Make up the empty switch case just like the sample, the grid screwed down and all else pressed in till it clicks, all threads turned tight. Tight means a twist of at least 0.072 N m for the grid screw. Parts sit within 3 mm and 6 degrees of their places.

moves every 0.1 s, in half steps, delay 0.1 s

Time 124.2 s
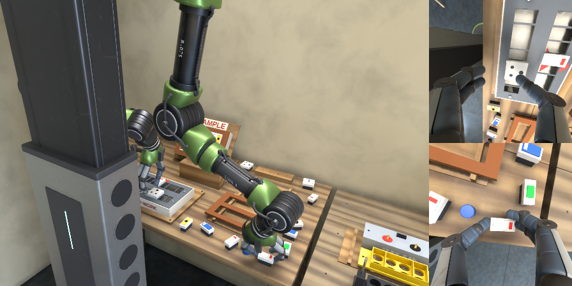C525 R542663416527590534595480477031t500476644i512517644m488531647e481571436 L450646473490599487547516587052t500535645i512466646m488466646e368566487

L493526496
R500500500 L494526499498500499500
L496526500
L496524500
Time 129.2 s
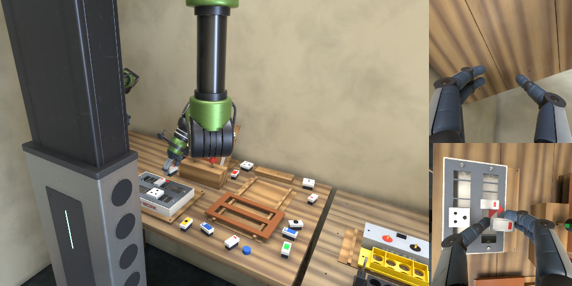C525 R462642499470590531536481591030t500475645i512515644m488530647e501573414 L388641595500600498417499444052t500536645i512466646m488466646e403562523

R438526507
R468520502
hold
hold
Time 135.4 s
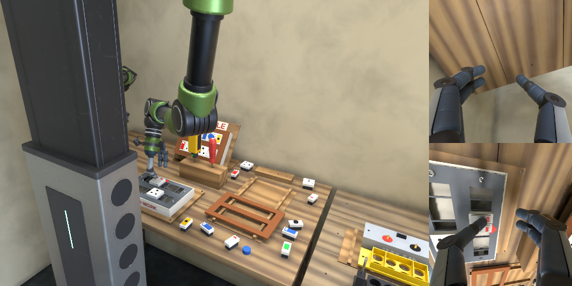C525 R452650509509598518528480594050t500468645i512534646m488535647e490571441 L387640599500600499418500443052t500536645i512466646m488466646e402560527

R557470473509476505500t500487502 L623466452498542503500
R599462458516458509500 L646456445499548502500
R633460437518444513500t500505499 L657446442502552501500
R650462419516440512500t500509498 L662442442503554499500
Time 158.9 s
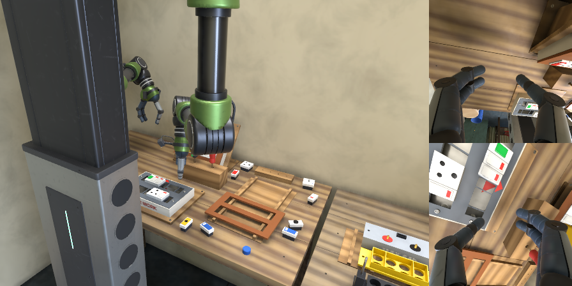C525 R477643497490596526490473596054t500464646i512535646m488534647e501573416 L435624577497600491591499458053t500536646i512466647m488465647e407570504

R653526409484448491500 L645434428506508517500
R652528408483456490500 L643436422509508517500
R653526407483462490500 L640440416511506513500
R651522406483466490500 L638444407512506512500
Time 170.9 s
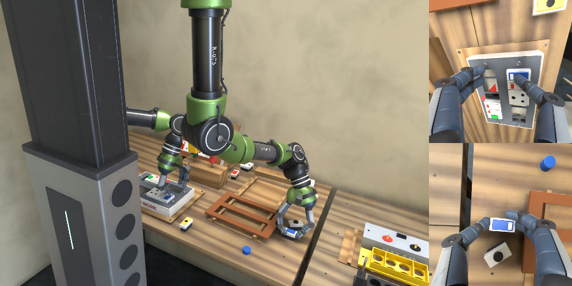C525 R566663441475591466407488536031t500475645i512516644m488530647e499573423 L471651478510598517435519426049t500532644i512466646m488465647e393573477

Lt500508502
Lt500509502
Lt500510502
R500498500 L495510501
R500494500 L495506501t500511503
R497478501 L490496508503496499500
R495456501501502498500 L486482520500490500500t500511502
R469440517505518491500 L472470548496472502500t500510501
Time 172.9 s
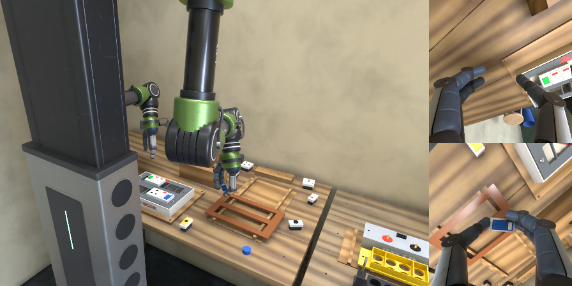C525 R510644473484598515461480590031t500475645i512516644m488530647e494569397 L438643536492600499544503410053t500536646i512466646m488465647e402573474

R335482572508556530500 L397498648500446500500
R335494572498560536500 L394494644502448497500
R334504574488564540500 L392490643503450495500
R345516566481564540500 L391486642507452492500
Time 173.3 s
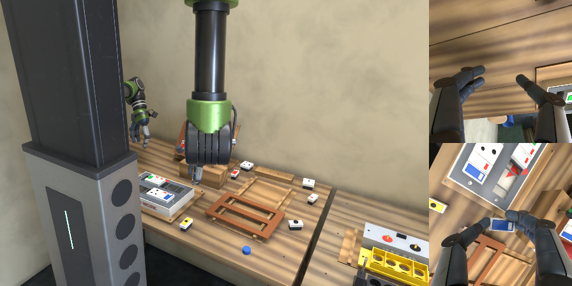C525 R484641485477594526490471595031t500475645i512516644m488530647e501571402 L422644559493600495569502428053t500536646i512466646m488465647e404572490

R364524557477558535500 L390484639507454492500
R397528541477546528500 L395484626509458493500
R435528524484528519500 L408484608508464495500
R468522511491516511500 L431486582506474497500
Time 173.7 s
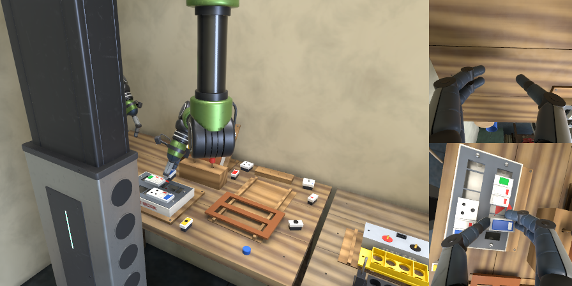C525 R462644494469592525525483595031t500475645i512516644m488530647e501573414 L406642582499600497585499448053t500536646i512466646m488465647e400568508

L455488552505484499500
L477492528
L489496510503496502500
hold
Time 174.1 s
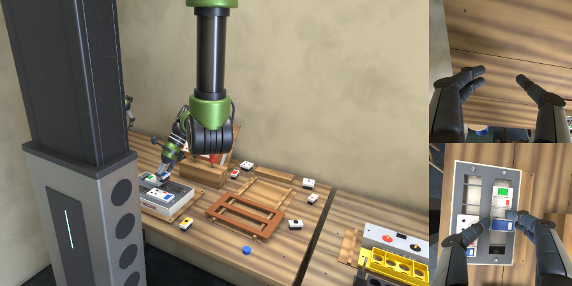C525 R458647496466591524532488594031t500475645i512516644m488530647e501573417 L397641593501600499591499458053t500536646i512466646m488465647e395564518

hold
L501498498500500500500
hold
hold
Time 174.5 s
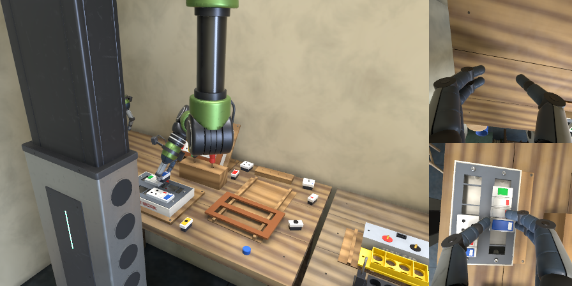C525 R458647496466591524532488594031t500475645i512516644m488530647e501573417 L396641594500600500591500459053t500536646i512466646m488465647e395564518

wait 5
R502500497 L503498495
hold
hold
hold
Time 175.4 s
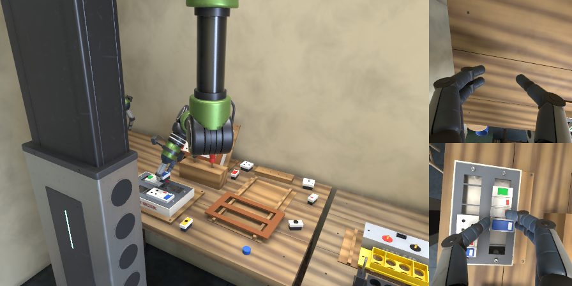C525 R458647496466591524532488594031t500475645i512516644m488530647e501573417 L396640593500600500591500459053t500536646i512466646m488465647e395564518

hold
R500504496500498500500
R500512496
R500520496
R500526496500498500500
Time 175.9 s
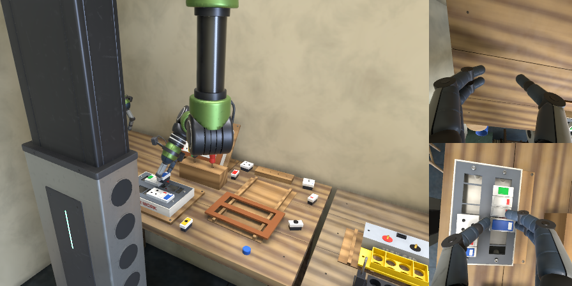C525 R458648496466591523532488594031t500475645i512516644m488530647e501573417 L396640593500600500591500459053t500536646i512466646m488465647e395564518

R501528494
R502524497t500510498m500481495
R502520497
R501514498
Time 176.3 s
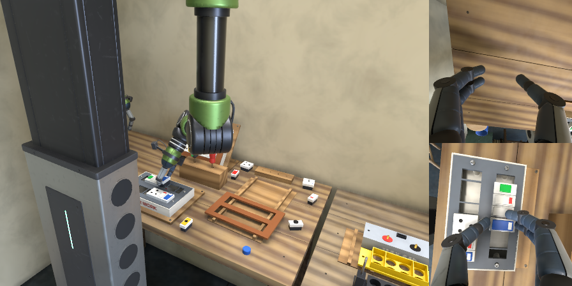C525 R458652495466591523531488594031t500475645i512516644m488530647e500573418 L396641593500600500591500459053t500536646i512466646m488465647e395564518

hold
hold
hold
R502502497t500508498m500486497
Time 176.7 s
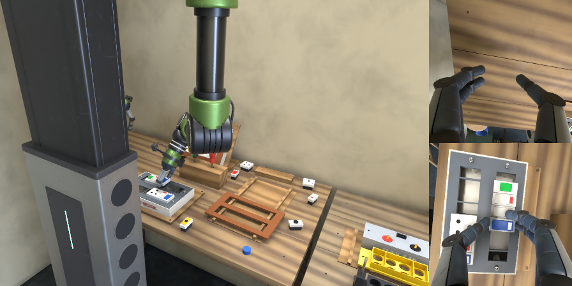C525 R458653496466591523531488594031t500475645i512516644m488530647e500573419 L396641593500600500591500459053t500536646i512466646m488465647e395564518

R502500497t500503499m500495499
R502498497t500499500i500501500m500501500
R502492497t500498500i500502500m500502500
R500476496t500497500i500504500m500503500
R501458498501500498500t500496500i500505500m500504500
R501454503499502486500t500492500i500513502m500507500
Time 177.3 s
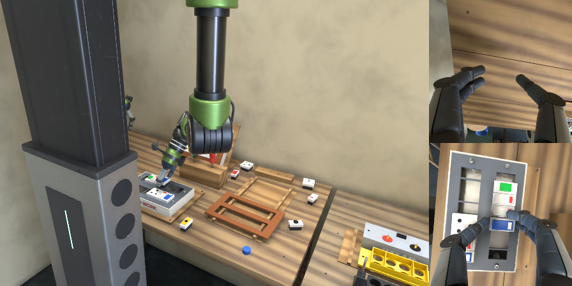C525 R458652495466591523531488594037t500472645i512519644m488533647e500573419 L396641593500600500591500459053t500536646i512466646m488465647e395564518

R505460512497502470500i500513502m500503500
R509474528494504455500i500511502m500499500
R513484540493506445500
R514494543492506442500 L501498498
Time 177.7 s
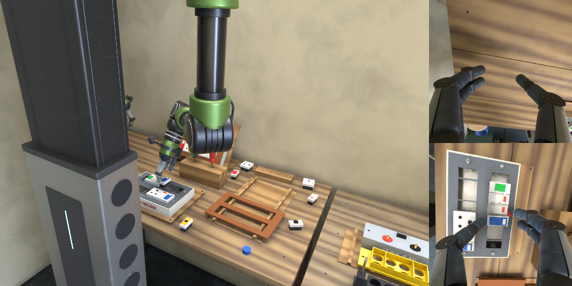C525 R459646498481596522530485594052t500465645i512532646m488536647e500573420 L396640593500600500591500459053t500536646i512466646m488465647e395564518

R511500537495506446500i500502500
R506510522496504460500
R502518508
R504524498
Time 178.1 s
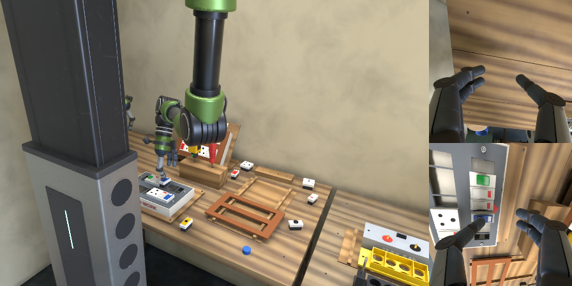C525 R462647504508598519528480594053t500465645i512534646m488535647e496573431 L396641593500600500591500459053t500536646i512466646m488465647e396564518

R504526493
R507528492
R506526494
R506524494
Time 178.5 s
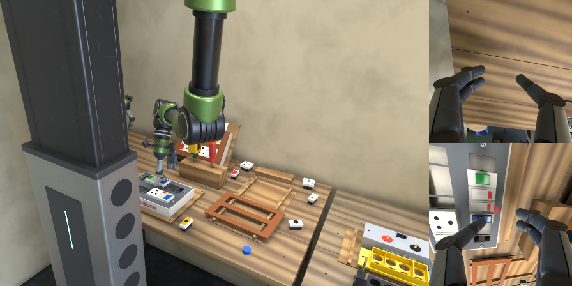C525 R462649503510598518528480594052t500466645i512534646m488535647e495573433 L396640593500600500591500459053t500536646i512466646m488465647e396564518

Rt500498501
Rt500497502
Rt500496502
Rt500495502
Rt500494502
hold
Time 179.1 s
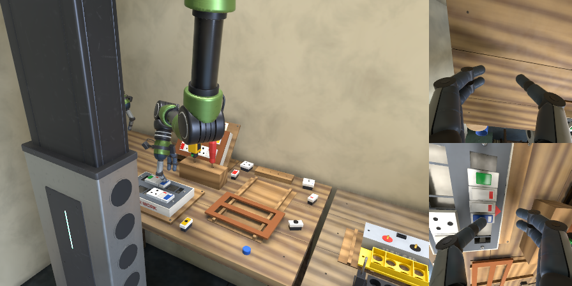C525 R462651503509598517528481594051t500467645i512534646m488535647e495573433 L396640593500600500591500459053t500536646i512466646m488465647e396564518

Rt500493502
R505512496
R505508496t500492502
R511498493503502499500
R522482490502506501500t500492502
R554470479499516509500
R596464466495528520500t500496501
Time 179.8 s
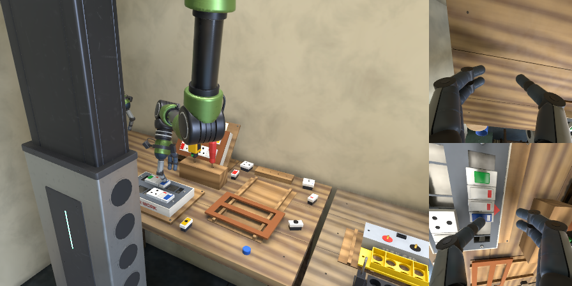C525 R463650503510598517529481594055t500463646i512534646m488535647e496573432 L396641593500600500591500459053t500536646i512466646m488465647e396564518

R633466451494540526500t500503499
R654476440494548529500t500505498
R660488434497550524500
R661500432500550516500
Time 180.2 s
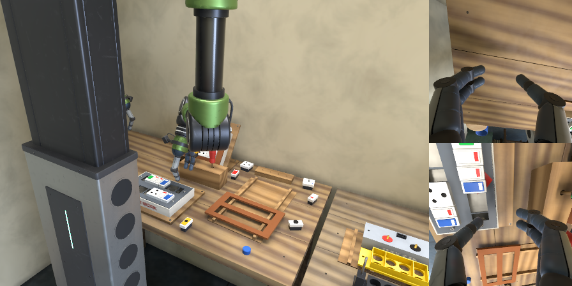C525 R480645497500599513547488587056t500462646i512535646m488535647e500573421 L397640593500600500591500459053t500536646i512466646m488465647e396564518

R661512432501546505500t500501500
R660520434500542496500
R659524431499538490500
R658522428498538487500
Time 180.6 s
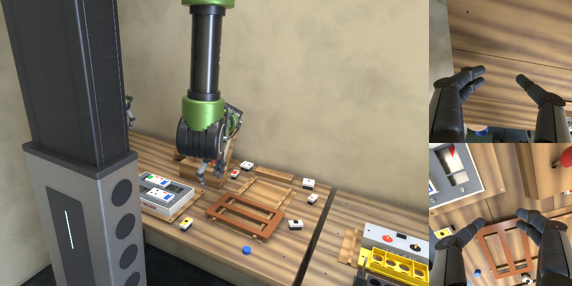C525 R505646487496599513569493572054t500464645i512535646m488535647e496572411 L397640593500600500591500459053t500536646i512466646m488465647e395564518

R659518424500538488500
R658514421503538490500
R658512421508538495500
R658512421514536499500
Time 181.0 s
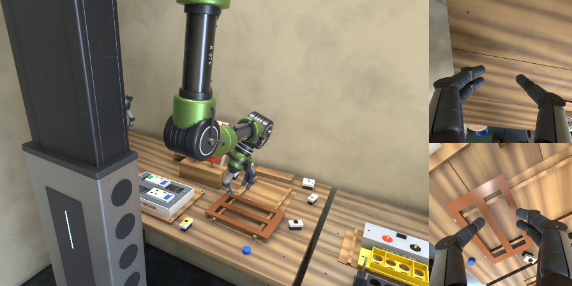C525 R530649476504599514581489557053t500464645i512535646m488535647e490572412 L397640593500600500591500459053t500536646i512466646m488465647e395564518

R659512420523534504500
R660514418534532506500
R650518419539528504500
R630522426540524503500
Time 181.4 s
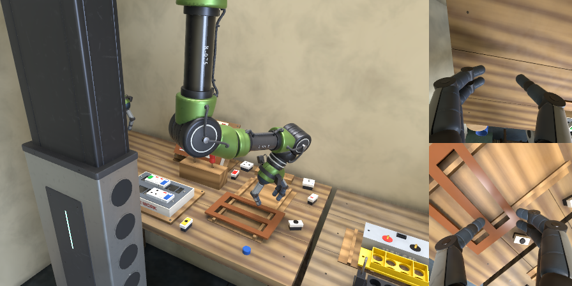C525 R554651465505597524591486539053t500464645i512535646m488535647e493573420 L396640593500600500591500459053t500536646i512466646m488465647e395564518

R596524440532518500500
R558522460522512499500
R529518478
hold
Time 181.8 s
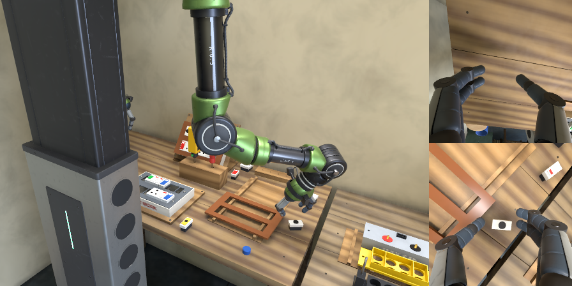C525 R571654456506591541595482526053t500464645i512535646m488535647e503573424 L397640593500600500591500459053t500536646i512466646m488465647e395564518

hold
hold
hold
hold
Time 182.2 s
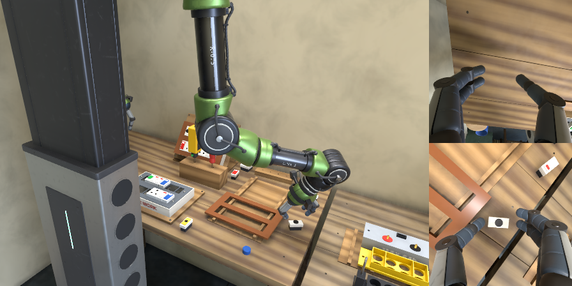C525 R573655455508590543595480524053t500464645i512535646m488535647e505573424 L397640593500600500591500459053t500536646i512466646m488465647e396564518

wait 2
R499510497
R498520499
R498534499
R498542499t500504500i500496500m500495500
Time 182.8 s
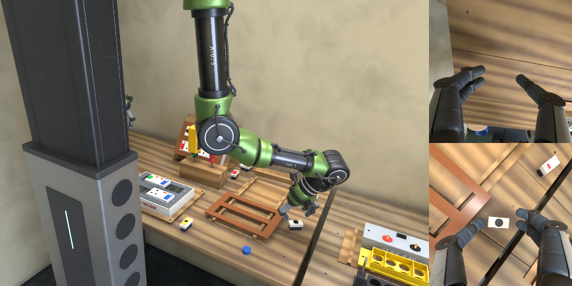C525 R573657454508590543595480524053t500464645i512535646m488535647e505573424 L397640593500600500591500459053t500536646i512466646m488465647e396564518

R499538497500498500500t500511500i500489500m500488500
R499528497t500504499i500497499m500497499
R499514497t500502500i500498500m500497500
Rt500501500i500499500
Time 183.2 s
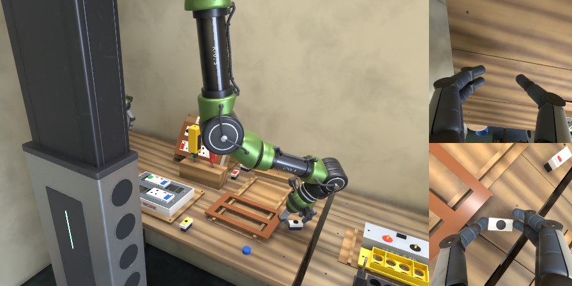C525 R573662455507590543595481525041t500471645i512528646m488529647e507573425 L397640593500600500591500459053t500536646i512466646m488465647e396564518

Rt500507499i500495500m500493499
Rt500512497i500491498m500489497
Rt500514496i500490498m500487497
hold
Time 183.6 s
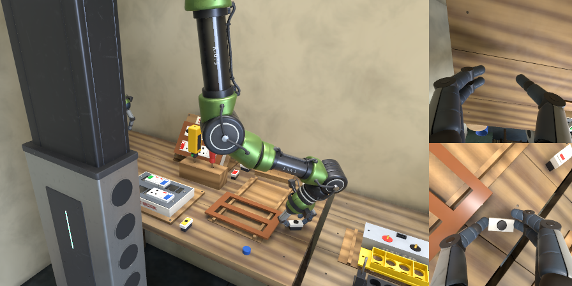C525 R572663454507590543595480525037t500473645i512524646m488529647e508573425 L397640593500600500591500459053t500536646i512466646m488465647e396564518

Rt500512497i500495499m500484496
Rm500483495
hold
Rm500482496
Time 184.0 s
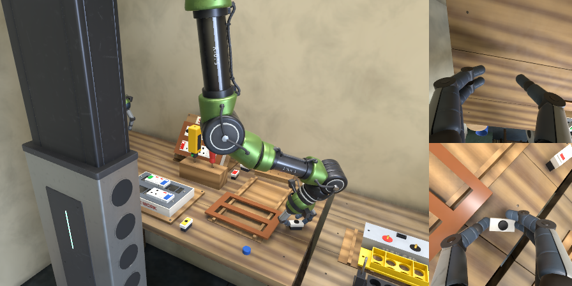C525 R572663454507590543595481525031t500475644i512517644m488530647e508573425 L397640593500600500591500459053t500536646i512466646m488465647e396564518

R499498497
R499494497
R498480499
R498458499
R475446515493494500500
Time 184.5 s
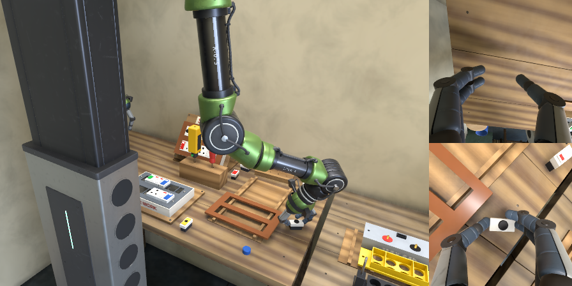C525 R572663454507590543595481525031t500475644i512516644m488530647e507573425 L397640593500600500591500459053t500536646i512466646m488465647e396564518

R432444541479484499500
R388452564467474497500
R360458573463468492500
R348464573467464490500
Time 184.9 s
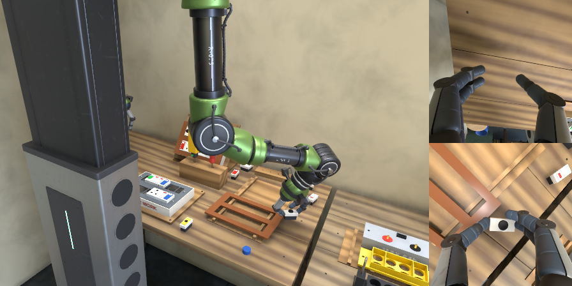C525 R565655459505594535593483532031t500475644i512516644m488530647e499573423 L397640593500600500591500459053t500536646i512466646m488465647e396564518

R344466571476460490500
R343468570485458494500
R344470568492456498500
R344472568498456503500
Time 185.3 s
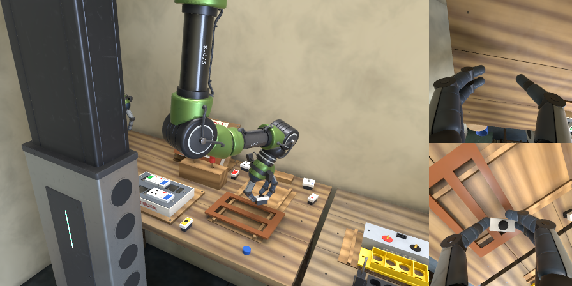C525 R541649471505598520583485553031t500475644i512516644m488530647e489572415 L396640593500600500591500459053t500536646i512466646m488465647e396564518

R344474568503456506500
R340476566505454512500
R340478563506454513500
R338478558507454516500
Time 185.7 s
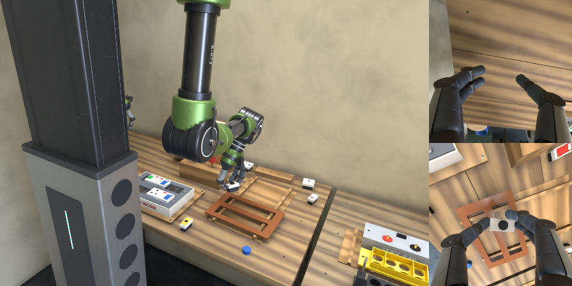C525 R516645482500598519569486571031t500475644i512516644m488530647e491572407 L397640593500600500591500459053t500536646i512466646m488465647e396564518

R338478555507456516500
R335482551508458514500
R334486553508460514500
R332492552511466513500
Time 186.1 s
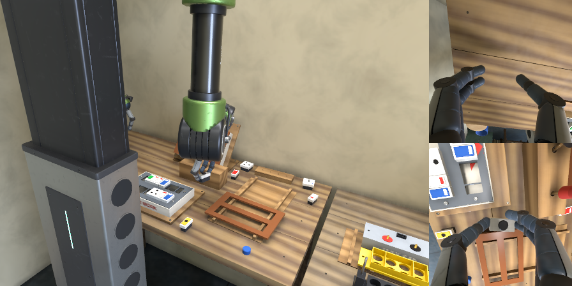C525 R491642491489597521551488585031t500475644i512516644m488530647e498572409 L397640593500600500591500459053t500536646i512466646m488465647e396564518

R332498552512470514500
R333504550515476514500
R333510548516482516500
R345518543516486516500
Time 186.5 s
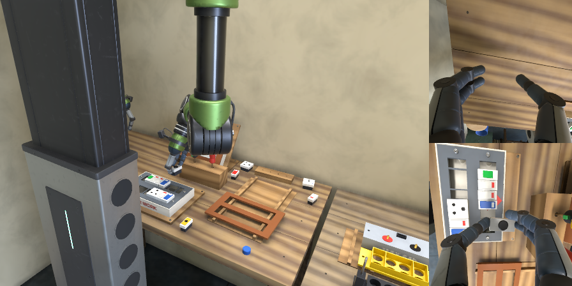C525 R465641499480595523536485592031t500475644i512516644m488530647e500573418 L397640593500600500591500459053t500536646i512466646m488465647e396564518

R365526536514492515500
R399530526512494512500
R437528516
R468520507m500481495
